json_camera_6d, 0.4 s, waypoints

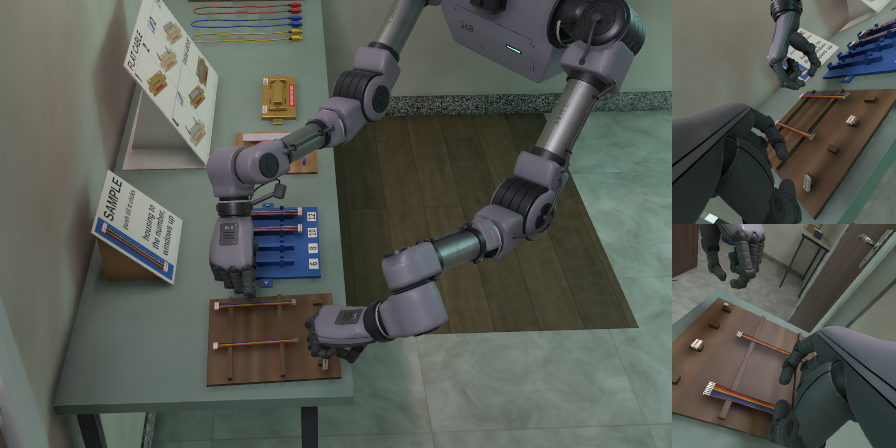R -155 116 1598, 13 77 62, -10 63 -77, 8, tips 15 30 108, 22 63 110, 5 44 74, -11 40 66, -27 37 59. L -14 214 1480, -25 70 67, 91 41 -8, 11, tips 15 -27 109, 22 -63 110, 5 -43 74, -11 -40 66, -27 -38 60. Base. Camera 1146, 1 -78 -62
{"right": {"position": [-0.155, 0.116, 1.598], "rotation": [0.986, -0.034, -0.161, -0.104, 0.635, -0.766], "gripper": 0.008, "thumb": [0.015, 0.030, 0.108], "index": [0.022, 0.063, 0.110], "middle": [0.005, 0.044, 0.074], "ring": [-0.011, 0.040, 0.066], "little": [-0.027, 0.037, 0.059]}, "left": {"position": [-0.014, 0.214, 1.480], "rotation": [0.331, -0.589, 0.737, 0.909, 0.409, -0.081], "gripper": 0.011, "thumb": [0.015, -0.027, 0.109], "index": [0.022, -0.063, 0.110], "middle": [0.005, -0.043, 0.074], "ring": [-0.011, -0.040, 0.066], "little": [-0.027, -0.038, 0.060]}, "base": [0.000, 0.000, 0.000]}

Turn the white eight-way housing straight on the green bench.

{"right": {"position": [-0.154, 0.116, 1.598], "rotation": [0.986, -0.034, -0.162, -0.104, 0.635, -0.766], "gripper": 0.007, "thumb": [0.015, 0.031, 0.108], "index": [0.022, 0.062, 0.110], "middle": [0.005, 0.044, 0.074], "ring": [-0.011, 0.040, 0.066], "little": [-0.027, 0.037, 0.059]}, "left": {"position": [-0.016, 0.220, 1.480], "rotation": [0.078, -0.790, 0.609, 0.990, 0.133, 0.046], "gripper": 0.008, "thumb": [0.016, -0.030, 0.108], "index": [0.022, -0.061, 0.109], "middle": [0.005, -0.043, 0.075], "ring": [-0.011, -0.040, 0.065], "little": [-0.027, -0.038, 0.059]}, "base": [0.000, 0.000, 0.000]}
